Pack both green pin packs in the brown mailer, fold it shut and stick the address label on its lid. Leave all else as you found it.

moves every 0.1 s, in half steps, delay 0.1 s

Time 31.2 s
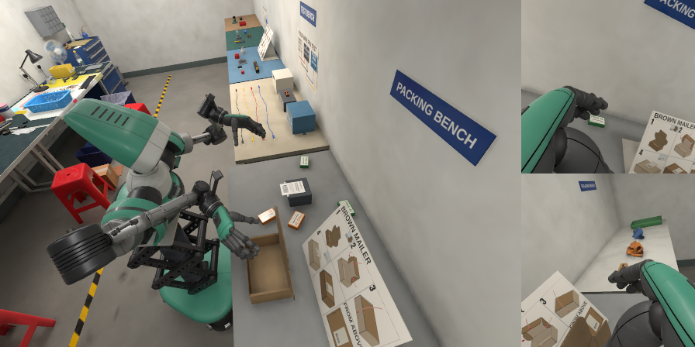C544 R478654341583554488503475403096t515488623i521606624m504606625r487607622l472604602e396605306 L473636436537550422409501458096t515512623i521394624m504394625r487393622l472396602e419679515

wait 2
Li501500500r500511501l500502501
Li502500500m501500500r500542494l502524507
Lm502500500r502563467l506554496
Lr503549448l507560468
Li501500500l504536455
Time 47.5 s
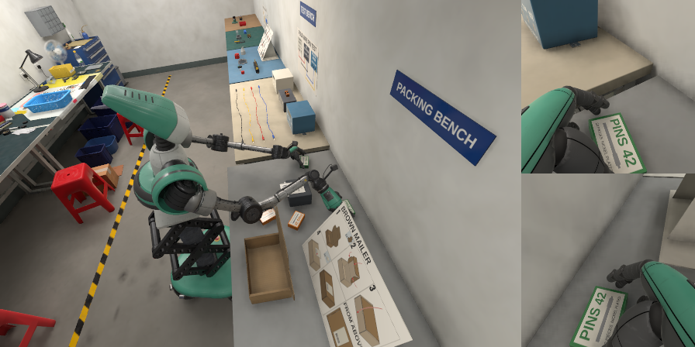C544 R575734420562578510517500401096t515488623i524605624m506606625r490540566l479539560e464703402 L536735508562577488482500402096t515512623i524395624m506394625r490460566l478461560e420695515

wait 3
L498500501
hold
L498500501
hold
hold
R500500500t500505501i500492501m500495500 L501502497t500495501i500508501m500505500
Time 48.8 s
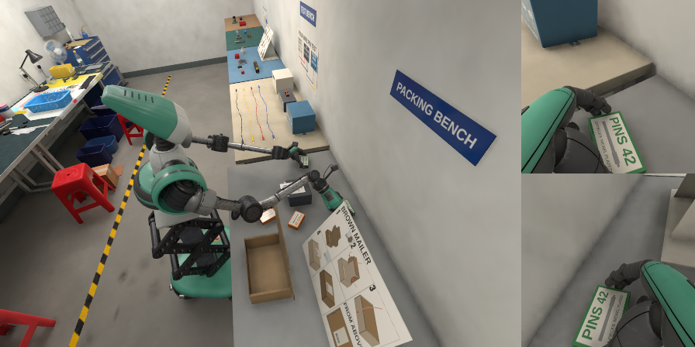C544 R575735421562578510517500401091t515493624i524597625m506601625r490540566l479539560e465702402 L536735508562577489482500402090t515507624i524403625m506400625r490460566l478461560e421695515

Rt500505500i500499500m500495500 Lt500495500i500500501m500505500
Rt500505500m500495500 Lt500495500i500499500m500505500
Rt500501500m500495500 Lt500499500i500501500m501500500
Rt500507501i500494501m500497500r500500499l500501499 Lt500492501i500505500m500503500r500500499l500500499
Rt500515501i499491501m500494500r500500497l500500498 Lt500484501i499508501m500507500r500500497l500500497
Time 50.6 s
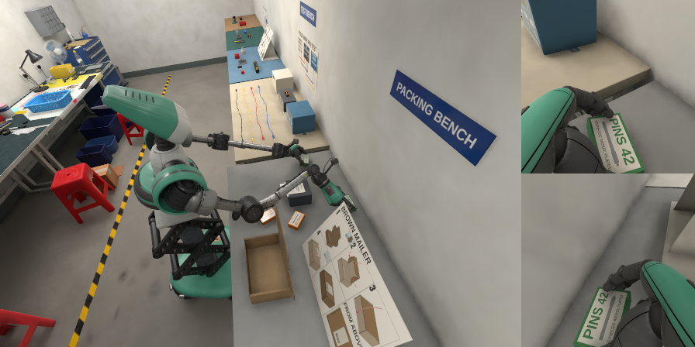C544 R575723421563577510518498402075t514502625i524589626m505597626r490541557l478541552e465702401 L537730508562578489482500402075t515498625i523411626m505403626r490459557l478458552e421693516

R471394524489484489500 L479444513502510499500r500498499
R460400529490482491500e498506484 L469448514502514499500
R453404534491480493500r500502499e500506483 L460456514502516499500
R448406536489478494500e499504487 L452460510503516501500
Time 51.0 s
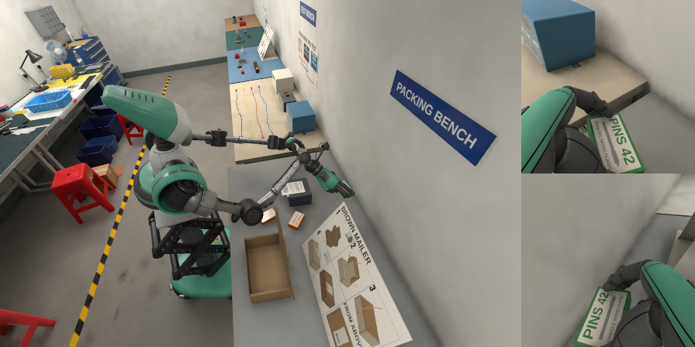C544 R569702427567573512530489405075t515502625i523589626m505596626r490542556l478542551e465703399 L532720510561578485474502403075t515497625i523411626m505403626r490457556l478458551e418693523

R442412538490478496500e499502492 L447468506503514501500
R440414539492476497500 L443470503503514501500
R438418540494474496500 L442478501503514501500
R438418540492472497500 L442480501503512501500e457500543
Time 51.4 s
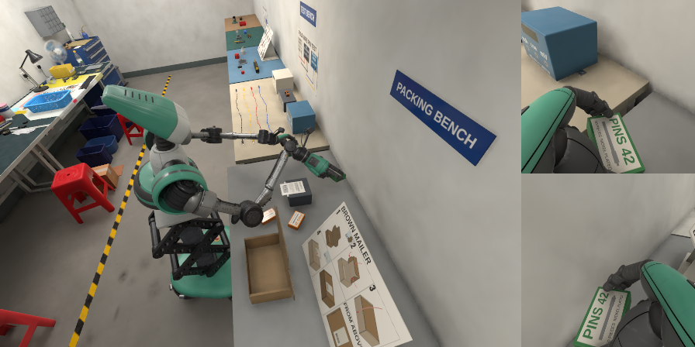C544 R558685435566572519545482412075t515502625i523589626m505596626r490543555l478542551e465703397 L521714511559579481464503407075t515497625i523411626m505403626r490457556l478458551e409694534

R437418542493470499500 L441484502503512501500e456498541
R440418543493468499500 L441484502503512501500e455496537
R442420544495464498500 L440484500503512503500
R448422542496462500500 L441484502503514503500
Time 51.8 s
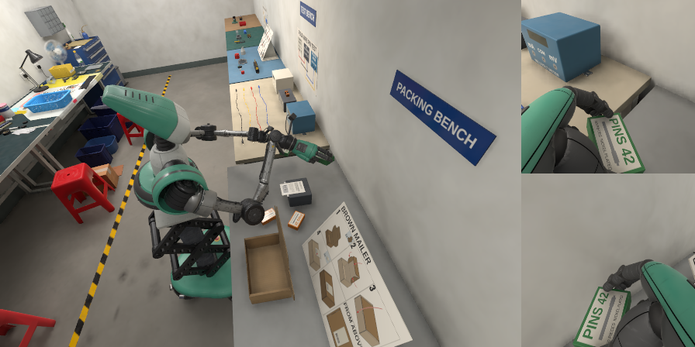C544 R545669444562573529562477425075t515502625i523589626m505596626r490543555l478542551e466701398 L509711512556580477457505410075t515497625i523411626m505403626r490457556l478458551e400694542

R455426539496462500500 L441484504503514503500
R464432538497464499500e518470512 L446482504503514503500
R475446529497470499500 L457482506503514503500
R483460517500478500500 L473482507501512504500
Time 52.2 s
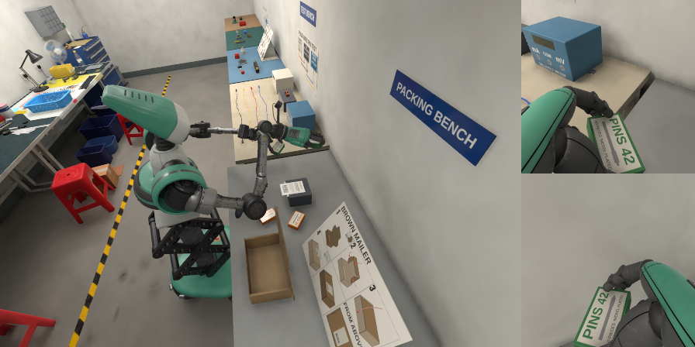C544 R537655453553573542579475445075t515502625i523589626m505596626r490543555l478542551e469696401 L498708512552581474448506415075t515497625i523411626m505403626r490457556l478458551e390692548

R492478507500488500500 L484490504
L494494502501502502500
Lt500482500m501514499
R497496499 L500496500
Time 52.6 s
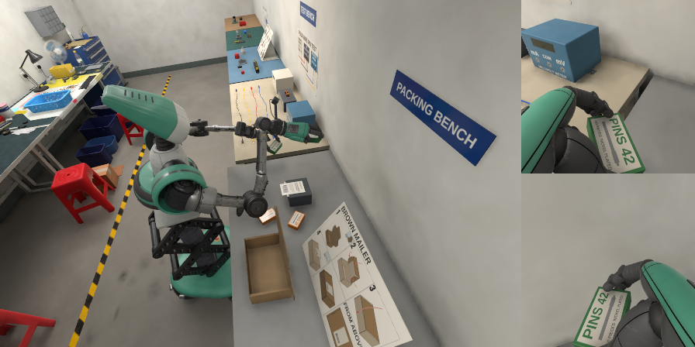C544 R535651455550574546583475451075t515502625i523589626m505596626r490543555l478542551e471694402 L495707514549582473444506417075t515497625i523411626m505403626r490457556l478458551e387691551

hold
B497497498
B492493494
Rt500519500 B485487490
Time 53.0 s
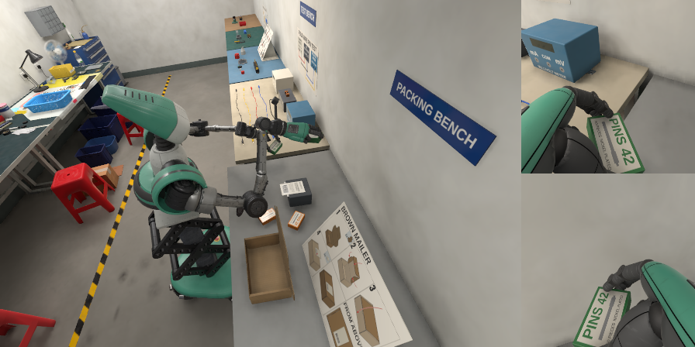C544 R535651454550574546583474451075t515502625i523589626m505596626r490543555l478542551e471694401 L495707513549582472444506417075t514497625i523411626m505403626r490457556l478458551e387690551

B478482486
B472476482
B467472478
R496496495 B463469476
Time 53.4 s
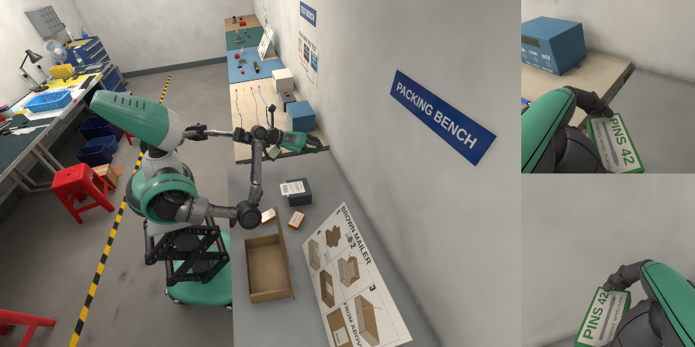C544 R530651436552574543581474447075t514502625i523589626m505596626r490543555l478542551e465694388 L493707496548582470440506420075t514497625i523411626m505403626r490457556l478458551e387690540

B459467474
B457464471
B455462469
B453461469
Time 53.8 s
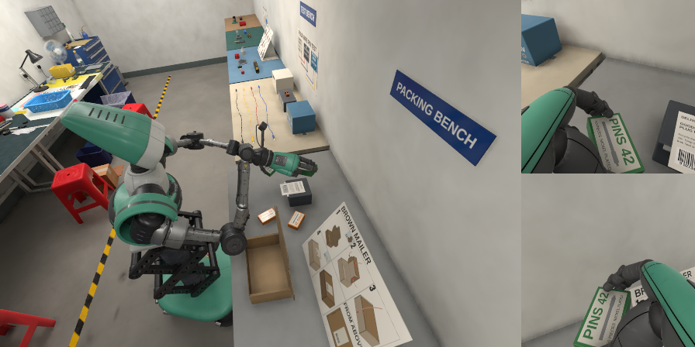C544 R520651404555574539576474441075t514502625i523589626m505596626r490543555l478542551e451694362 L487707467546582466434506425075t514497625i523411626m505403626r490457556l478458551e385691520

B453461470
B454462470
B456464471
B459466473
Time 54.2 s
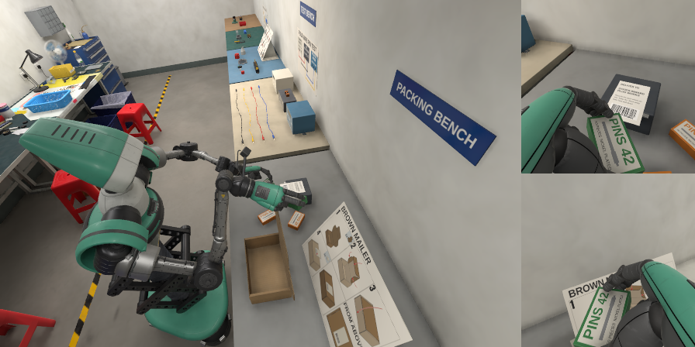C544 R505651368558574535571475434075t514502625i523589626m505596626r490543555l478542551e433694334 L478707434543583463428506431075t514497625i523411626m505403626r490457556l478458551e381691496

B463469475
B467472478
B472477481
B478481485
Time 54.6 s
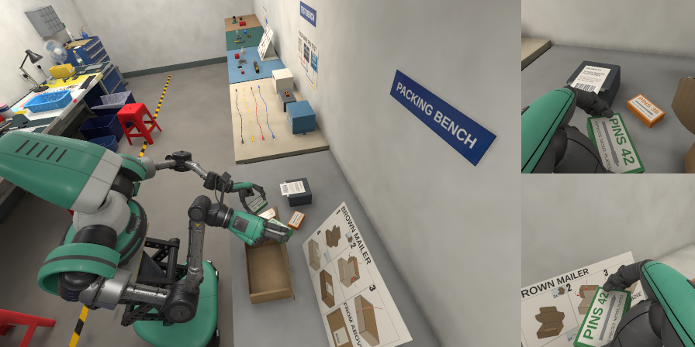C544 R492651342561573530566475429075t514502625i523589626m505596626r490543555l478542551e417694311 L469707409540583460423506436075t514497625i523411626m505403626r490457556l478458551e377691477

B484486489
B490491494
hold
hold
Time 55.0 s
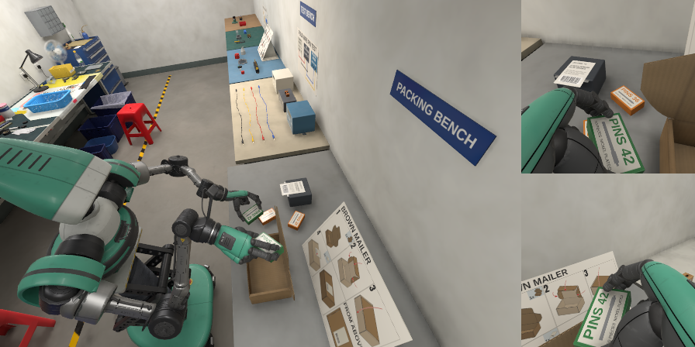C544 R486651331561573529564475428075t514502625i523589626m505596626r490543555l478542551e408694301 L465707399539583459422506438075t514497625i523411626m505403626r490457556l478458551e374691469

hold
hold
hold
L502496478497504499500
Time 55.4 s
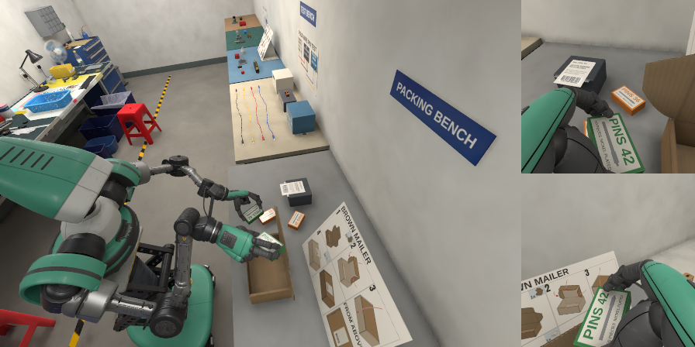C544 R486651333561574529564475428075t514502625i523589626m505596626r490543555l478542551e408694301 L466707400539583459422506438075t514497625i523411626m505403626r490457556l478458551e374691469

L510496455495510498500
L516496427492518497500t502482500
Rt502519500m502486499 L517492407490522497500
L510488395490526497500e540506454
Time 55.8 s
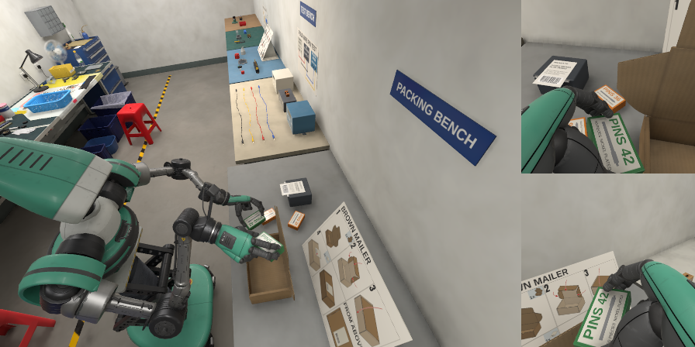C544 R486651332561574529564474428075t514502625i523589626m505596626r490543555l478542551e408694301 L468707389536580452417504445075t514497625i523411626m505403626r490457556l478458551e377692464

L505486393490528497500e538500455
L503486393493530499500e536500451
L505488393496530500500e538498444
L509494393497530499500e540494439
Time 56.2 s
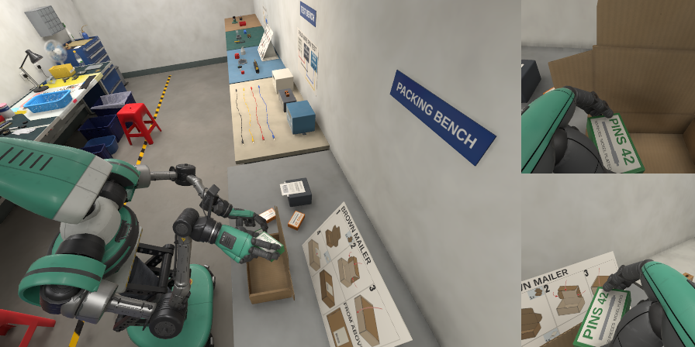C544 R486651332561574529564474428075t515502625i524589626m506596626r490543555l478542551e408694301 L469705366526577442407502463075t515498625i523411626m505403626r490457556l478458551e385693454

L518502394498528501500e539492435
L528510403499526503500e537488431
L532518414501522502500e535486430
L534524433503518501500
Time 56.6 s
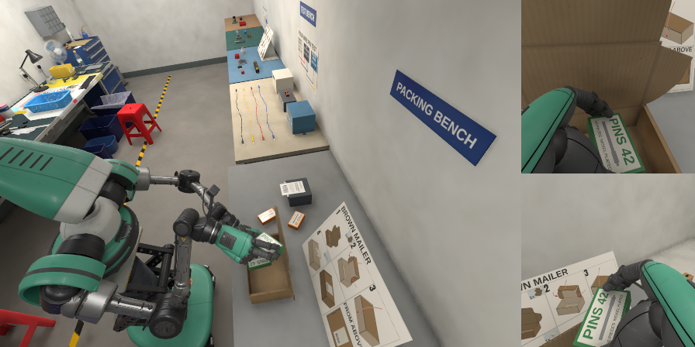C544 R486651332561574529564475428075t515502625i524589626m506596626r490543555l478542551e408694301 L473706345512577437402501481075t515497625i523411626m505403626r490457556l478458551e393692441

L528536450503512501500
L518552474500506500500
L506566493
L499568503500500500500
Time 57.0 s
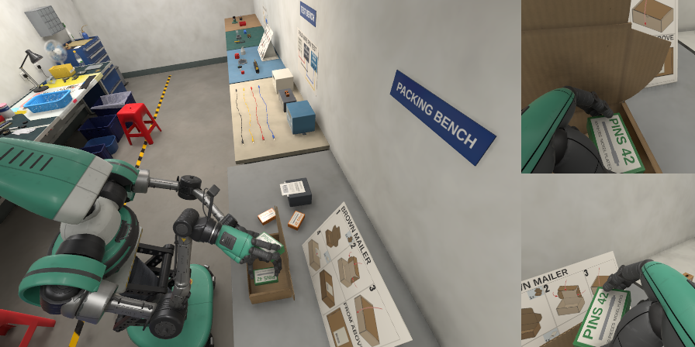C544 R486651332561574529564475428075t515502625i524589626m506596626r490543555l478542551e408694301 L478716336507578438401500489075t515497625i523411626m505403626r490457556l478458551e397691430

L497560503
L499550503
L499542503e493510499
L498532501e495506498
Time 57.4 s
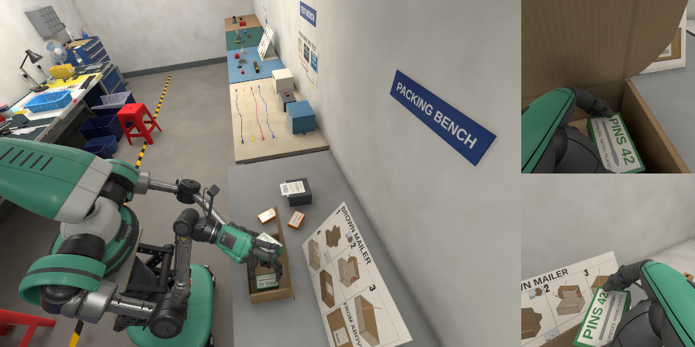C544 R486651332561574529564475428075t515502625i524589626m506596626r490543555l478542551e408694301 L478728336507578438401500489075t515497625i523411626m505403626r490457556l478458551e394696429

L497528503e495506498
L496520501e495508498
L498512501e497506499
L500506500e499502498
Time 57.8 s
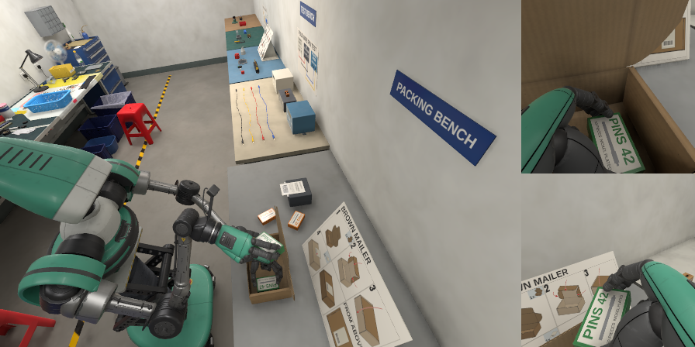C544 R486651332561574529564475428075t515502625i524589626m506596626r490543555l478542551e408694301 L478734336507578437401500489075t515498625i524411626m505403626r490457556l478458551e393698428

hold
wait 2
Lt500491500i499502500m501507500
L499500498t500501500i500501500m500501500
Li500499500m500499500
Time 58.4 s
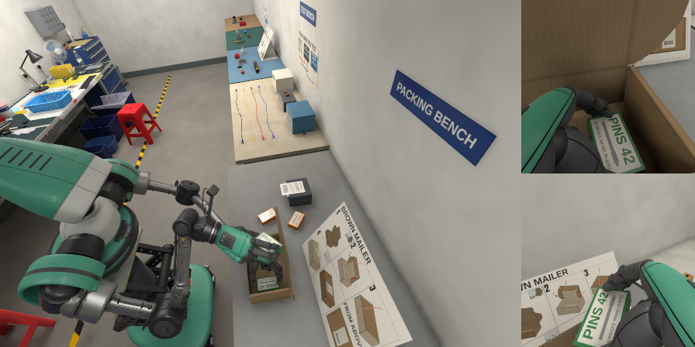C544 R486651332561574529564474428075t515502625i524589626m506596626r490543555l478542551e408694301 L478734336507578437401501489076t515498625i524411626m505403626r490457556l478458551e392698428

Rt503519500 Lt501501500i500498500m500498500
Lt501501500i500496500m500498500
L497496499t501502500i500496500m500498500
L500482500t500506500i500489500m500495500r500502503l501502502
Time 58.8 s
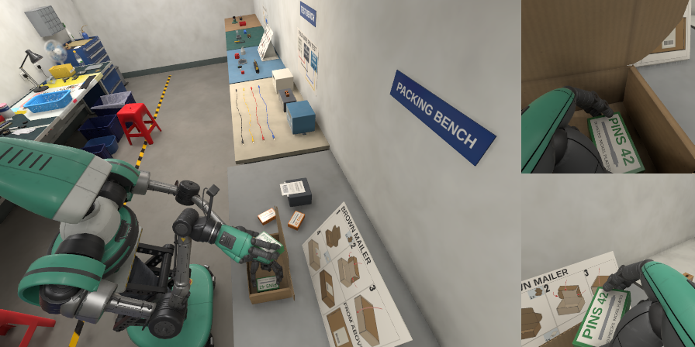C544 R486651332561574529564474428075t516502625i524589626m506596626r490543555l478542551e408694301 L478734336507578437401501489080t515500624i524410626m505401626r490457556l478458551e393698428

R497498499 L500460500t500506500i499488499m501496500r500503504l500501502
R487506501504494500500 L500432500i499493499r500502506l500502505
R475518501510486503500 L497414499i500499500m501501500
R462534502515478505500t500519500 L490410502503500492500i500501500m500503499e516472517
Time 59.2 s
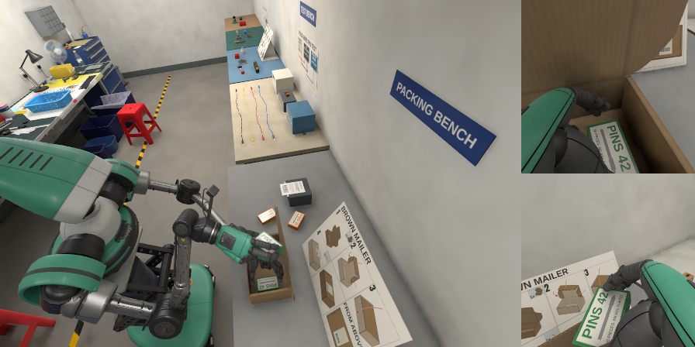C544 R485652332561573530565475428075t516502625i524589626m506596626r490543555l478542551e408695301 L478727336507578437401500489094t515507624i523398625m506396626r490460560l478460554e394696429

R456544503518472508500 L483416507507500484500r500500502l501500502e510476524
R457550504518468508500 L477428522511498474500m500501500r500500502e500486537
R459550505520466507500 L472440537515498468500r500500502l500500502
R464554508518466508500 L469458553516500465500r500500502l500500502
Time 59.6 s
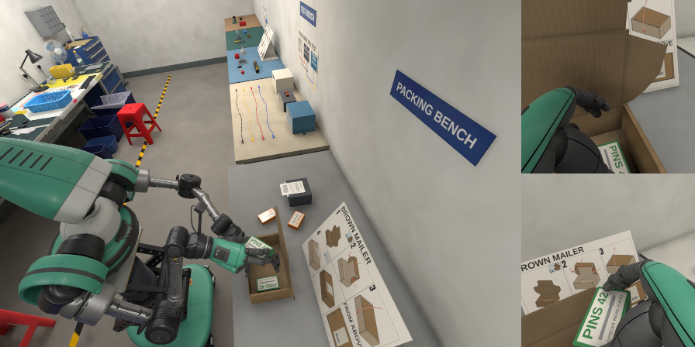C544 R477660334550571549579486440075t515502625i524589626m506596626r490543555l478542551e400705299 L475710338516579441401511489093t515507624i524399625m506399625r490460564l479461558e395691434

R471554509517464506500 L471470568519500467500
R481558512517464504500e447540487 L475480583519500467500
R486560514515464505500e451532468 L477488593519502467500
R492564518512464504500e456524470 L482494602519502467500
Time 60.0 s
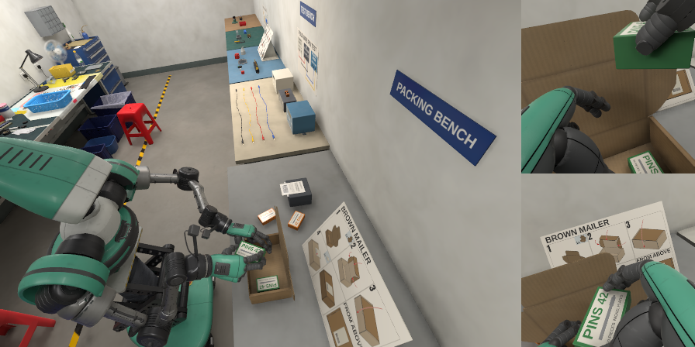C544 R470674337530564571593497463075t515503625i524589626m506597626r490543555l478542551e386716296 L470703355538579453408539492093t515507624i523399625m506399625r490460566l479461560e387692452

R501566523510462503500 L486498607520502468500
R511574534504462500500 L492498611520502468500e434486582
R520578544498462501500 L497500611520504468500e430484577
R526580559490466497500 L503500611520504468500e430484567
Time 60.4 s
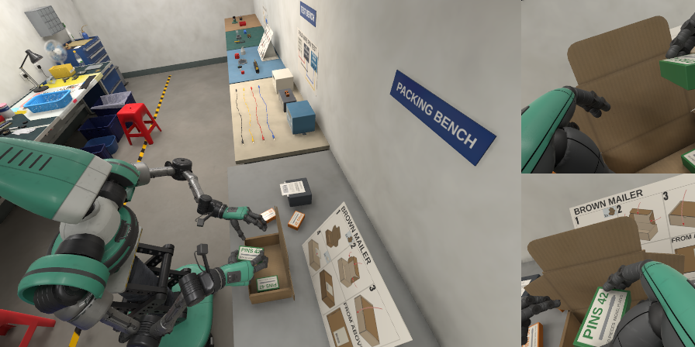C544 R470686342511561579599500486075t515503625i524589626m506597626r490543555l478542551e382719294 L469702374554575461418558499093t515507624i523399625m506399625r490460566l479461560e377691465

R526576571481472497500 L510498606520504468500e433486554
R520566578475480497500 L516492599520506468500
R513554577471486498500 L521488591520506468500
R505538561476492499500 L522486571516506474500
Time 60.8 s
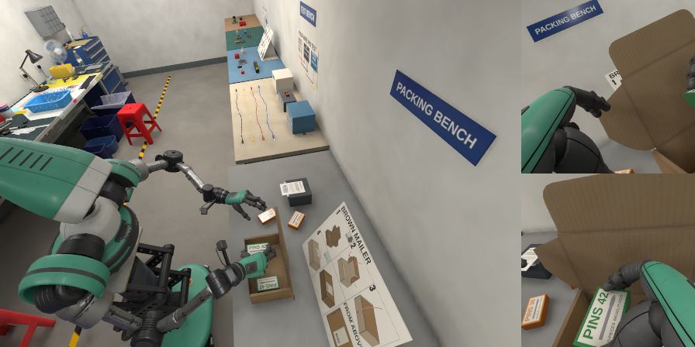C544 R474703355495569572600499507075t515503625i524589626m506597626r490543555l478542551e384718297 L471701396569566469434574510093t515507624i523399625m506399625r490460566l479461560e364688477

R500522543482498498500e516490507 L518488546512504480500
R498510522e507494497 L511490522506502489500
hold
R499498498500500500500 L500498500
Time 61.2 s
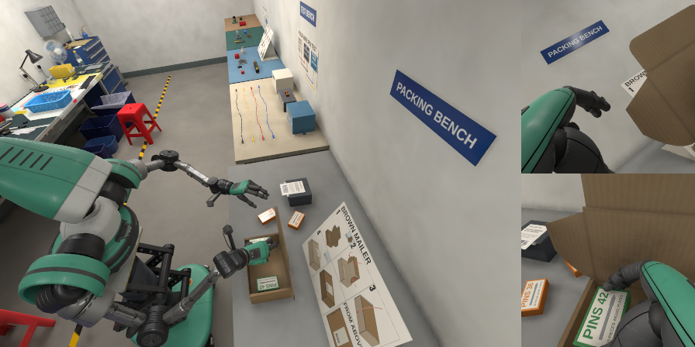C544 R475710365493578563599500511075t515503625i524589626m506597626r490543555l478542551e388716299 L476698407577558472446582519093t515507624i523399625m506399625r490460566l479461560e359689479

hold
R499498498
R500510500
R502528499500498500500
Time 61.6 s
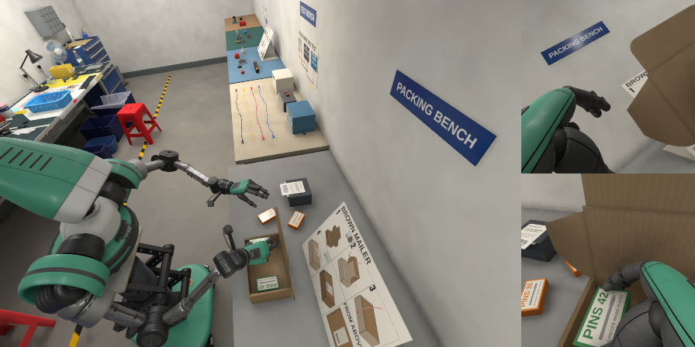C544 R475710365493578562599500511075t515503625i524589626m506597626r490543555l478542551e388716299 L476698408577558473446582519093t515507624i523399625m506399625r490460566l479461560e359689479

R504548500
R506558500500498500500
R504560500500498500500
R504554500500498500500
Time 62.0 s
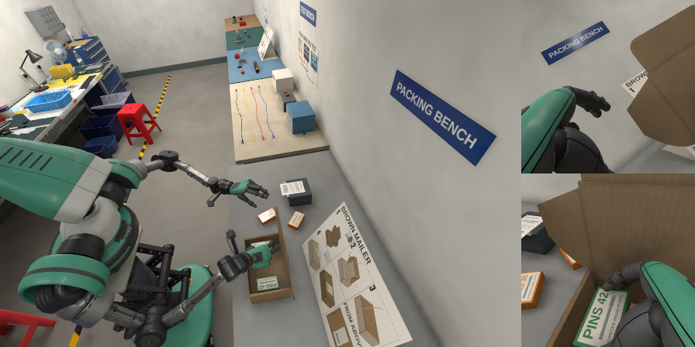C544 R476719365492578562599500512075t515503625i524589626m506597626r490543555l478542551e385717298 L476698407577558473446582519093t515507624i523399625m506399625r490460566l479461560e359689479

R504544500500498500500
R503536501500498500500
R503528501
R502526499
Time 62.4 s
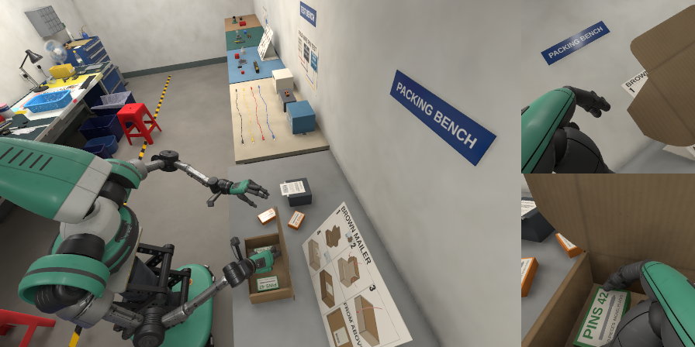C544 R477729365491578562599500514075t515503625i524589626m506597626r490543555l478542551e383719299 L476698407577558473446582519093t515507624i523399625m506399625r490460566l479461560e359689479

R502518499
R500512500500498500500t503519500
R500506500
hold
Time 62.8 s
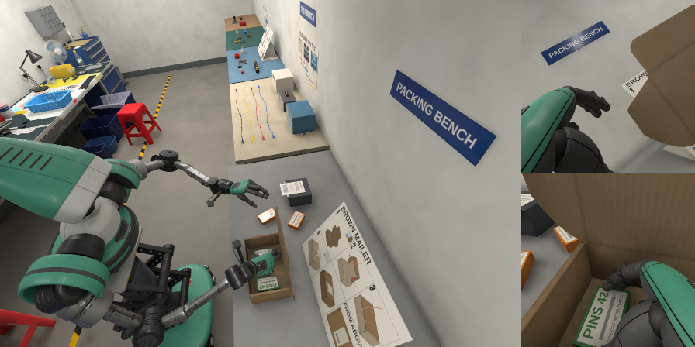C544 R478733365491578562599500515075t516503625i524589626m506597626r490543555l478542551e382719299 L475698407577558473446582519093t515507624i523399625m506399625r490460566l479461560e359689479

hold
hold
R499502503t500514500i498497500m501490500 L500498500t500497500i500503500m500502500
R499500503t500505500i499499500m500496500 Lt500495500i500505500m500505500
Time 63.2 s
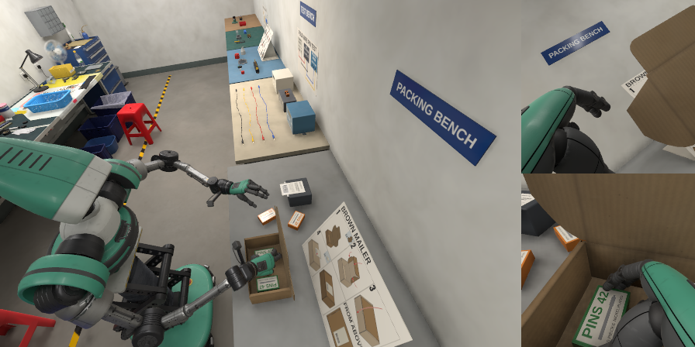C544 R478734365491578562599500515075t516503625i524589626m506596626r490543555l478542551e382719299 L475698407577558473446582519093t515507624i523399625m506399625r490460566l479461560e359689478

Rt500499500i500501500m500501500 Li500505500
Rt501499500m500501500 L501496497t500496500i500505500m500505500
Rt501498500i500503500m500501500 L503482486499498498500t500496500i500505500m500505500
R500498500t501498500i500504500m500502500 L508462471499494496500t500495500i500505500m500505500
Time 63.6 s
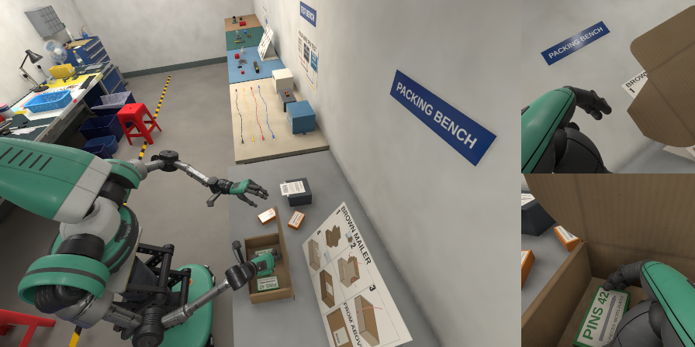C544 R478734365491578562599500515079t516500625i524589626m506599626r490543555l478542551e382719299 L476698407577558473446582519080t515501625i523407625m506405625r490460566l479461560e360689478

R500484500t500494500i500509500m501506500r500499501l500499501 L515438451498492494500t500496500i500505500m500505500
R500462500i500511500r500499502 L519420434499490492500t500496500i500505500m500505500e562486473
R502436499t499496500m500502500r500498506l501498505 L522412427499490492500t500496500i500505500m500505500
R501416497i499502500m500498500r500499504l501499503 L524412426499490492500t500496500i500505500m500505500
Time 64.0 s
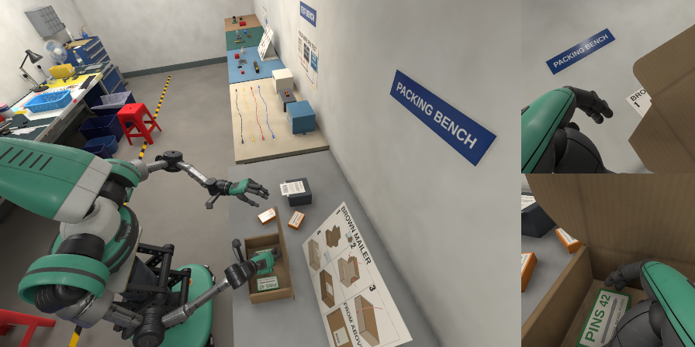C544 R477730365490578562599500515092t516495625i524599626m506604626r490542557l478541552e383719299 L478687398580554476448584515070t515496625i523412625m506411625r490460566l479461560e367687475

R499404496501494497500i499499500m500497500r500499506l501499505 L528418424497494493500t500496500i500505500m500505500
R497400493501488493500r500499505l500499504 L535424421497498493500t500496500i500505500m500505500e572486437
R497398486504480488500l500499504 L546432421498500490500t500496500i500505500m500505500e570484431
R496394478507474484500 L553442423498500490500t500496500i500505500m500505500e567484424
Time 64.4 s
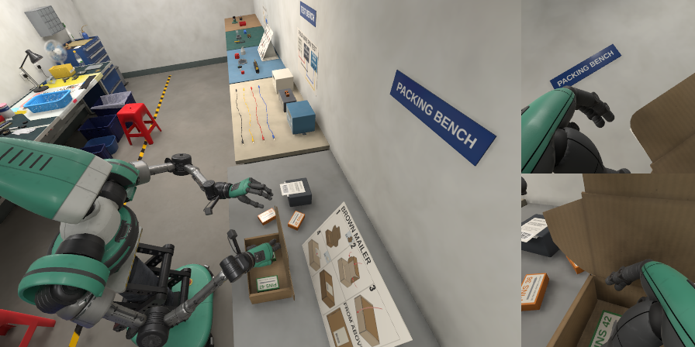C544 R477712364490578562598498518093t515493625i523600626m506601626r490541564l479539557e389715298 L485670383584550479452587512058t515491625i523419625m506417625r490460566l479461560e383685464

R493396471506472483500r500500501 L563462430497500493500t500496500i500505500m500505500e557490421
R492398462506472478500 L569476440498500494500t500496500i500505500m501505500e546492421
R492406452506472476500 L560492461t500496500i500505500m501505500e532494440
R492416443507472474500 L542502481t500496500i500505500m500505500e518496463
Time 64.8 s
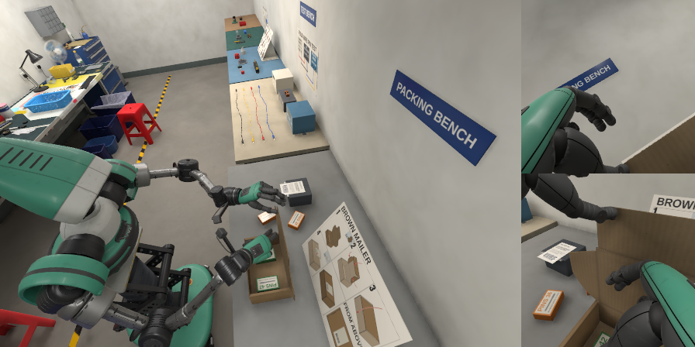C544 R476691359488577563592484536093t515493625i523601626m506601626r490540566l478539559e396708294 L497661368587545478456589511047t515487625i523425625m506424625r490460566l479461560e395682448

R495428429506476472500 L523506497499500498500t500495500i500505500m500505500
R497442417505482470500 L509502501t500495500i500505500m500505500
R501466405502488467500 Lt500495500i500505500m500505500
R506484396501494465500 Lt500495500i500505500m500505500
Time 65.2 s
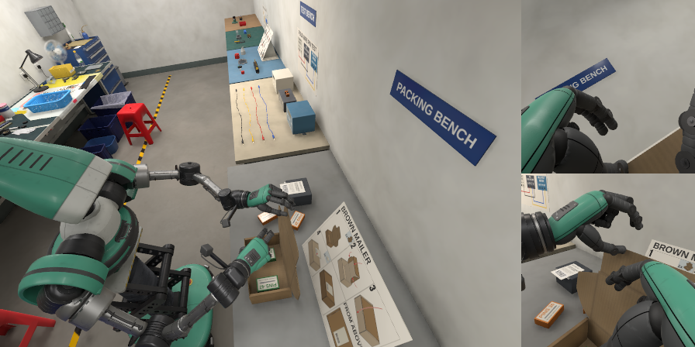C544 R475674342495576564578463550093t515493625i523601626m506601626r490540566l478539560e397703286 L503661366587544478457590511035t515481625i523432625m507431625r490460566l479461560e397682443

R514506395497502467500 Lt500494500i500505500m500505500
R520522399494508468500 Lt500494500i500505500m500505500
R528534407492514469500e468520480 Lt500494500i500505500m500506500
R533540416490518470500e470520488 Lt500494500i500505500m500506500
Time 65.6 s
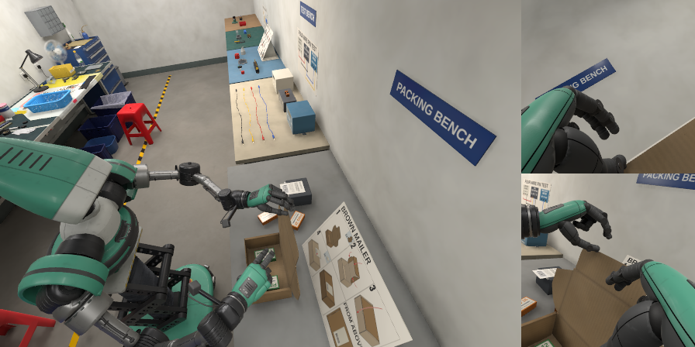C544 R478675323512577563569448550093t515493625i523601626m506601626r490540566l478539560e393705280 L503661365587544478457590511023t515475625i523438625m506437626r490460566l479461560e397682443

R538544429487520473500e472520494 Lt499494500i500505500m500506500
R539546437484522476500 Lt499494500
R544544448482524477500 Lt500494500
R545540456481526480500 Lt500494500
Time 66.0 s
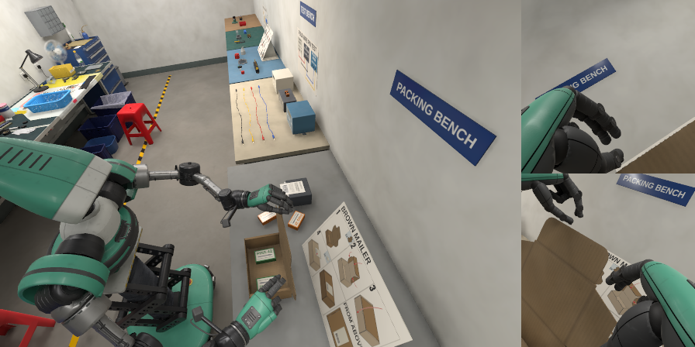C544 R486684307535577553564439546093t515493625i523601626m506601626r490540566l478539560e387709278 L503661366587544478457590511009t515468625i523444626m506444626r490460566l479461560e397682443

R538532470485522484500 Lt500495499i500502499m500502499
R528524483489516489500 Lt500498500i501500500m500500499
R516512491493508494500 Li500499500m500499500
hold
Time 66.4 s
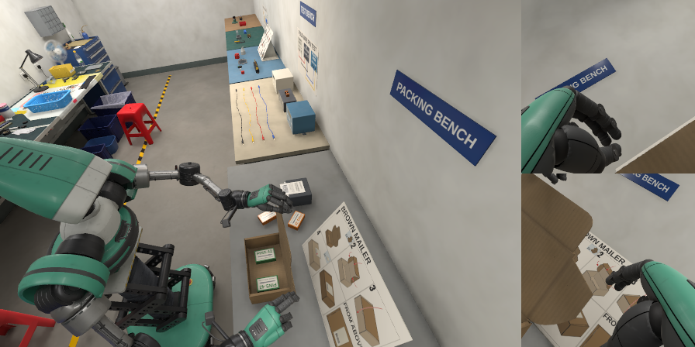C544 R495691299552577537564436543093t515493625i523601626m506601626r490540566l478539560e385711279 L503661366587544478457590511002t515462624i524445625m506445625r490460566l479461560e397682443

hold
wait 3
R499498503
hold
hold
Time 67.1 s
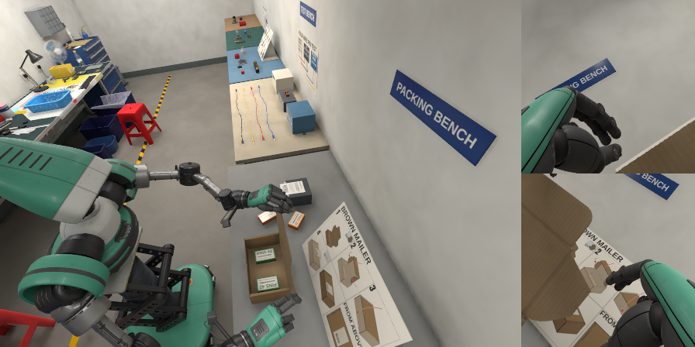C544 R496691299552577536564436543093t515493625i523601626m506601626r490540566l478539560e385711279 L503661366587544478457590511004t515463625i523444625m506444625r490460566l479461560e397682443

hold
R500498500t500505500i500495500m500496500 L494504500
Rt500511500i500490500m500490500 L489508500
Ri500490500m500489500 L480512499
